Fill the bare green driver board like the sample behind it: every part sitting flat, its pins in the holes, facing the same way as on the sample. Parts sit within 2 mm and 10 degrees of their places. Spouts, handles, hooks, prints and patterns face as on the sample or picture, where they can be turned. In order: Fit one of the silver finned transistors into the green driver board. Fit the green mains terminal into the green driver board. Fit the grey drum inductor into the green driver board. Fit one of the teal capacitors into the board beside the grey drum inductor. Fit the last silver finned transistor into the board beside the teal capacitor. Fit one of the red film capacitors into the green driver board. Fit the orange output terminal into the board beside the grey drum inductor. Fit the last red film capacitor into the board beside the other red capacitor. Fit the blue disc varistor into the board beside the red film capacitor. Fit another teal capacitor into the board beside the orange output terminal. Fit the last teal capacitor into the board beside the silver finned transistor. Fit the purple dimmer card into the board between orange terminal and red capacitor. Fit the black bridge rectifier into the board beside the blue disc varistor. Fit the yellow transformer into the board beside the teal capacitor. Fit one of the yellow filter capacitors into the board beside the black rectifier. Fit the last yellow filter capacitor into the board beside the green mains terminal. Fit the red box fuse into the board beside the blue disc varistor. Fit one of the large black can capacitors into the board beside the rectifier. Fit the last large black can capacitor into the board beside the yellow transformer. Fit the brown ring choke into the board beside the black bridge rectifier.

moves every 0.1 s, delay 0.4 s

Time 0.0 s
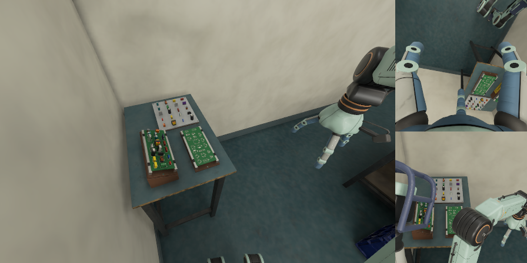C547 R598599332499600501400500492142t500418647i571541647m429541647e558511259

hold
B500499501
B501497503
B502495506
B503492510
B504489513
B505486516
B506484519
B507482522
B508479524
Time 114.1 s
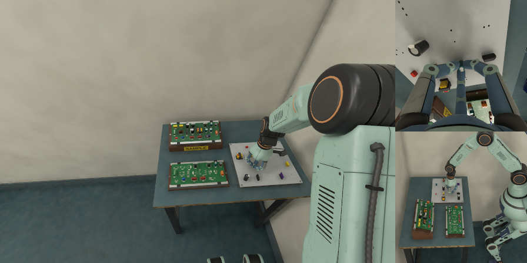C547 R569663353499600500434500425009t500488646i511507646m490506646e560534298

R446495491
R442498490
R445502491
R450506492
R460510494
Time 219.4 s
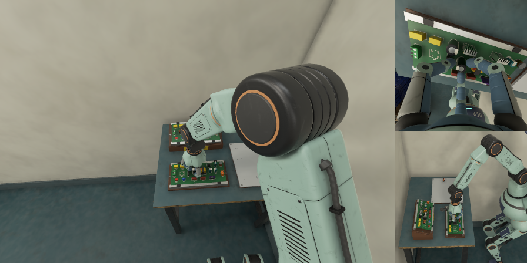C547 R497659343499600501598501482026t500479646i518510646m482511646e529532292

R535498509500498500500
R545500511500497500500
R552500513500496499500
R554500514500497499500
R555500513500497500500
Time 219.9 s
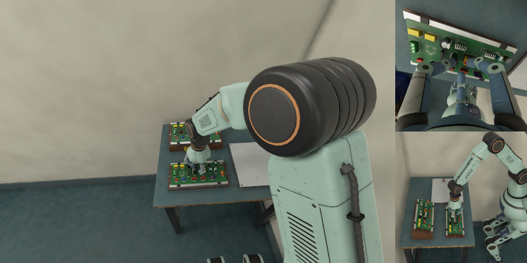C547 R503653345499600501599501484026t500479646i518510646m482511646e533529290

R555500513500496500500
R556500514500496499500
R556500514500497499500
R555501514500497499500
R555501514500496499500
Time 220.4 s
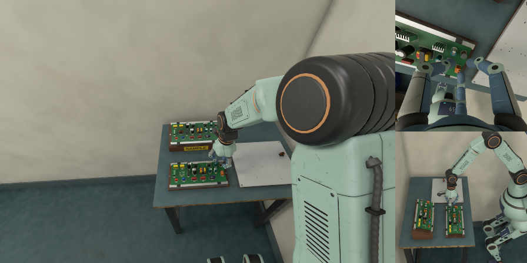C547 R531653352498600501599502490026t500479646i518510646m482511646e544528292

R556500514500496499500
R555500514500497499500
R554500514500497499500
R554500513501497499500
R555501513501496499500
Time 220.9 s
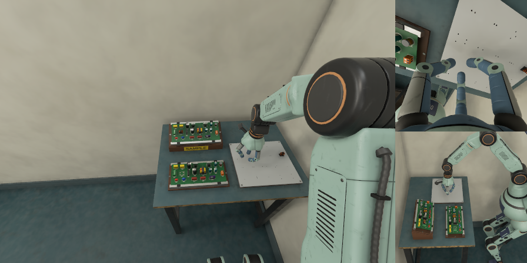C547 R562653359499600500600501497026t500479646i518510646m482511646e557531296

R551503512500497499500
R544507512500498500500
R534511509500498500500
R523515506500498499500
R513514503
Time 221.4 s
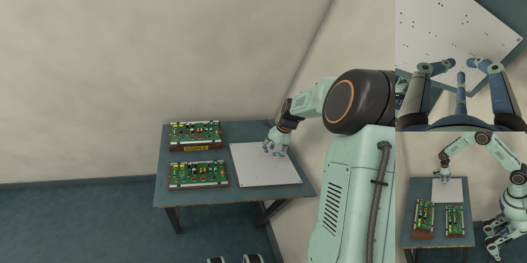C547 R589653366499600501600501503026t500479646i518510646m482511646e570538301

R505509501
hold
hold
hold
hold
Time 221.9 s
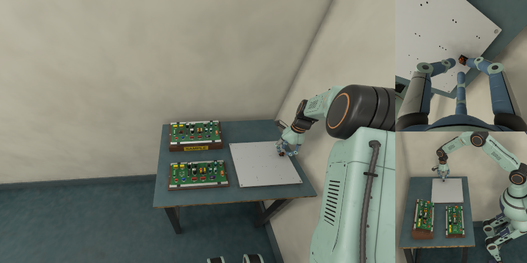C547 R609660371499600500600501507026t500479646i518510646m482511646e579547306

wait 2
R500503500
R500506500
R500508500
R500509500
R500508500
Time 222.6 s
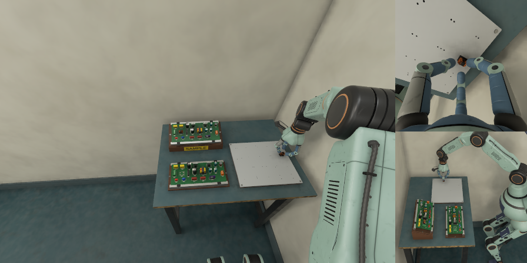C547 R609660371500600501600500507026t500479646i518510646m482511646e579548306

R500506500
hold
R500501500
hold
hold
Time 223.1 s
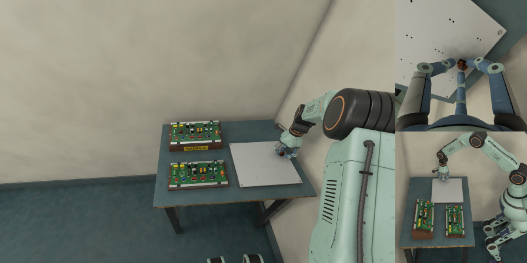C547 R609665371500600500600500507026t500479646i518510646m482511646e580550308

Rt500504500i497498500m504498500
hold
Rt500504500m504498500
Rt500504500i497498500m504497500
Rt500504500i497498500m504497500
Rt500504500i497498500m504497500
Rt500504500i496498500m504498500
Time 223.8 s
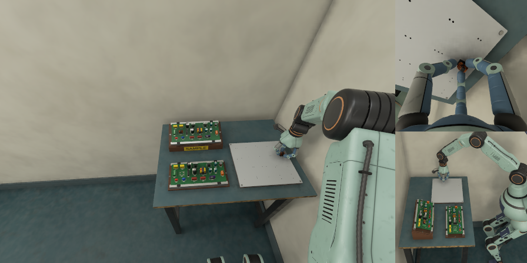C547 R609665371500600500600500507020t500482646i516509646m485509646e580550308

Rt500502500i500501500m501500500
Rt500502499i496498498m504498498
Rt500505497i492496495m509495494
Rt500507496i489494494m512493493
Rm511494494
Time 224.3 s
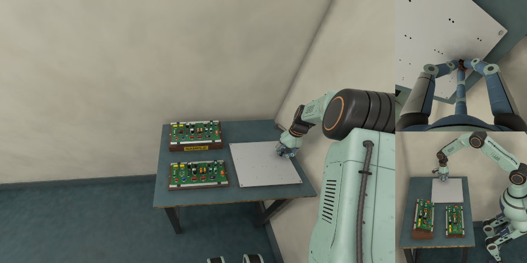C547 R609665371500600501600500507012t500487647i513507647m488506647e580550308

hold
hold
Rm510495494
hold
hold
hold
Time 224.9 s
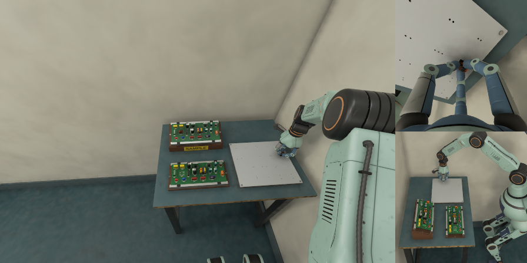C547 R609665371500600500600500507008t500489646i512506645m490505646e580550308

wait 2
R500499500
R500497500
R499491500
R497482499m510496495
R490475498
R480471496
R468474493
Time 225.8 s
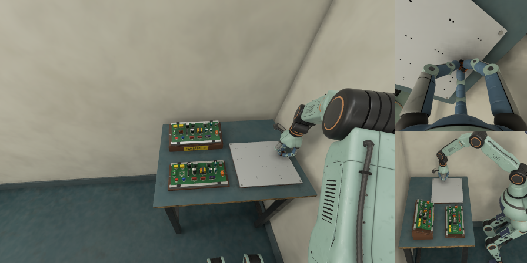C547 R609665371500600501600500507008t500489646i512506645m490505646e580550308

R457480490
R450488489
R446495488
R444499487
R443499487
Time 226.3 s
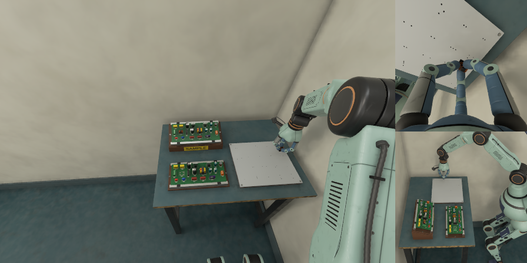C547 R600652369500600501600500507008t500489646i512506645m490505646e573540302

R443499487
R443500487500499501500
R444500488
R444500488
R444500487
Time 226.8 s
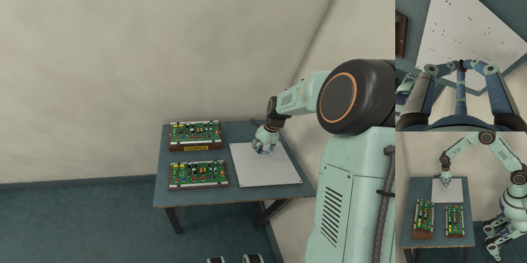C547 R571649362500600501600500507008t500489646i512506645m490505646e560531296

R444500488
R444500488
R443500487
R444500487
R444500488
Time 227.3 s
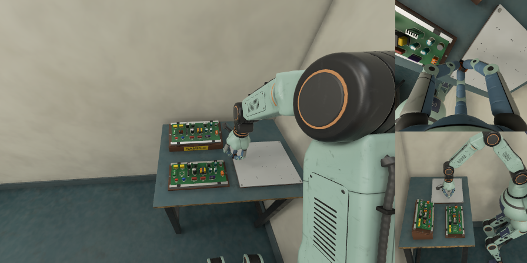C547 R542649356500600501600500508008t500489646i512506645m490505646e547527291

R444501488
R445502488500501501500
R450506488
R458512491i489496495m511497495
R470518493
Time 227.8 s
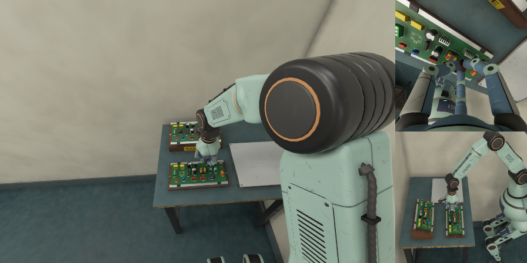C547 R511649349500600500600500508008t500489646i512506645m490505646e535528289

R482520496
R491516499
R497510500
R500504500
hold
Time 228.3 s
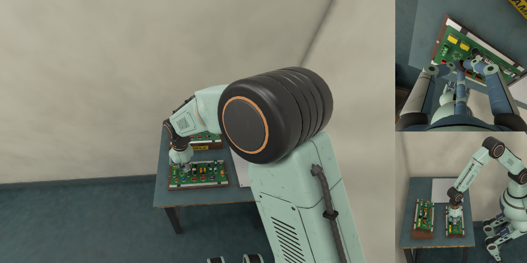C547 R483654343500600500600500507008t500489645i512506646m490506646e523533291

hold
hold
R500500500
hold
hold
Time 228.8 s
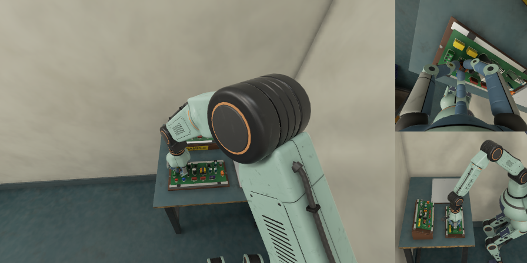C547 R481659342499600500600501507008t500489645i512506646m490506646e521536293

hold
R500501500500500501500
R500502499
R500503499
R500503499499501500500
R501503499
R501503499
R500503500
R500503500
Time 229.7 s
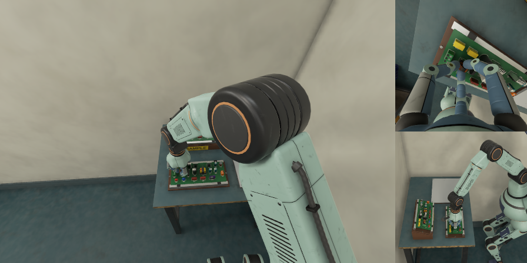C547 R481660342498600500600502507008t500489645i512506646m490506646e521536293

R500503500
hold
hold
Rt500504498i491497496m508497496
Rt500501500i497499499m503499499
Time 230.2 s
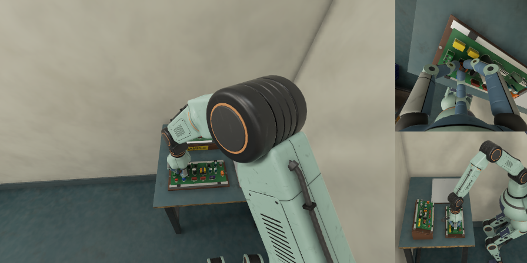C547 R481661342498600499600502506008t500489645i512506646m490506646e520537294

Rt500499500i501500500m499501500
Rt500497500i503502500m497502500
Rt500497500
hold
Rm498501500
Rt500498500m498501500
hold
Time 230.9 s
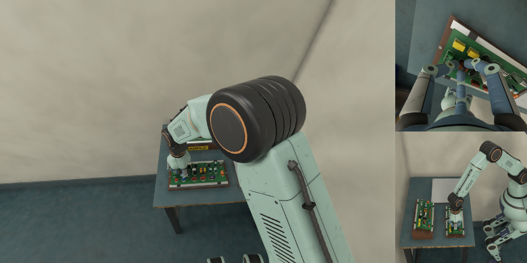C547 R481661342498600500600502506013t500487646i514507646m488507646e520537294

R500499500t500498500
R500496500t500498501
R500489500500501500500
R500483499500504500500
R501478496500510500500
R501474494501515499500i500500501
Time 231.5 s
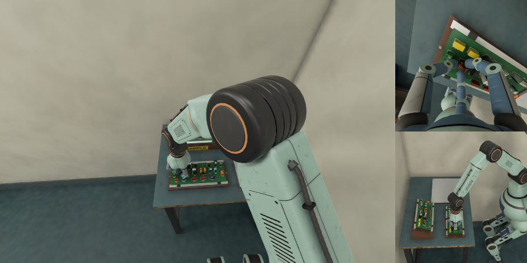C547 R481661342498600499600502506018t500484646i515508646m485509646e520537294

R501473494500515499500
R501473495500512499500
R501472498500507499500
R500474499500503500500
R500484500
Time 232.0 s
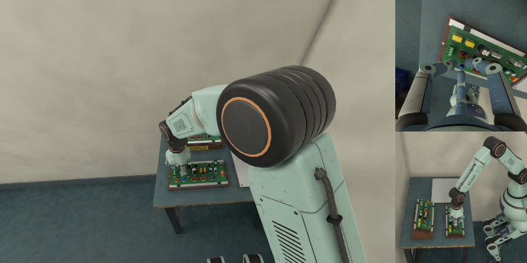C547 R482651340499600500600501492019t500482647i515509646m485509646e523532289

R500495500
hold
hold
hold
hold
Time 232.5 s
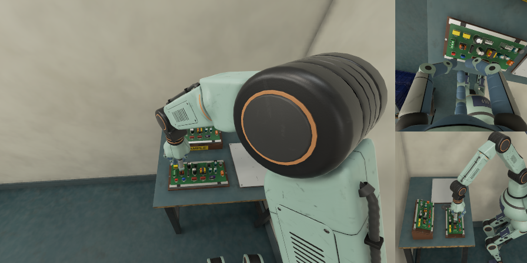C547 R482638339499600501598501480019t500482647i515509647m485509646e527526283

hold
hold
hold
hold
hold
